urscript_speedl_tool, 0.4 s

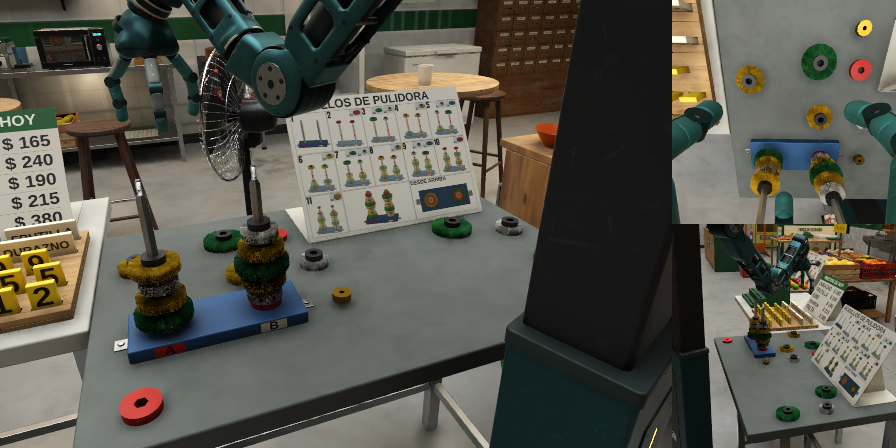R -297 165 795, 0 100 0, 99 0 -15, 115, tips 0 -66 152, 57 33 153, -57 33 153. Base. Camera 452, -1 42 91, 100 2 0

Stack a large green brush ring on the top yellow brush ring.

speedl(in_tool([0.042, 0.023, 0.118, 0.00, 0.00, 0.18]), a=5)
rq_move(56)
set_thumb([0.000, 0.000, 0.000])
set_index([0.000, 0.000, 0.000])
set_middle([0.000, 0.000, 0.000])
set_base([0.000, 0.000, 0.000])
